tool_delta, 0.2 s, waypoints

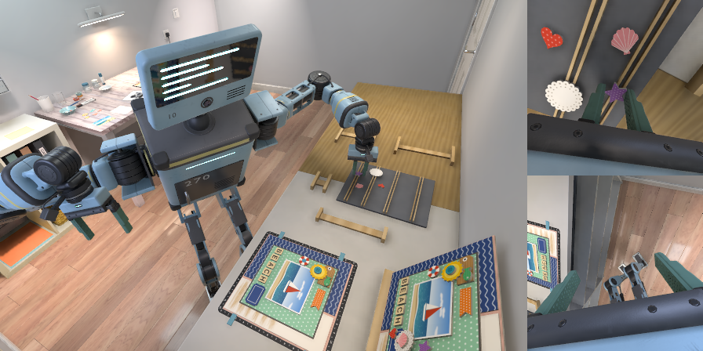R -453 573 505, 21 97 -13, -98 22 4, 110. L 348 788 956, 0 100 1, -96 0 26, 29. Base. Camera 819, -4 63 77, 100 7 0

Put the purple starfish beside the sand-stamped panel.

R500500500 L507502476500500500494 B500500500
